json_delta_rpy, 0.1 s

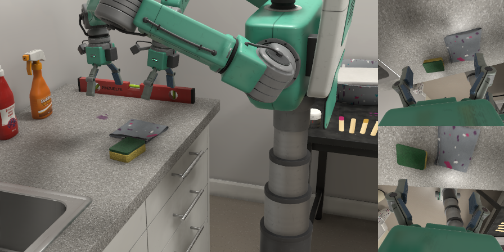R 370 114 1065, 13 2 -99, -17 -98 -4, 116. L 527 138 1066, -8 6 -99, -18 -98 -5, 116. Base. Camera -242 1584 1628, 31 -87 -39, -94 -33 -2

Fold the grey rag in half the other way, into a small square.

{"done": true}
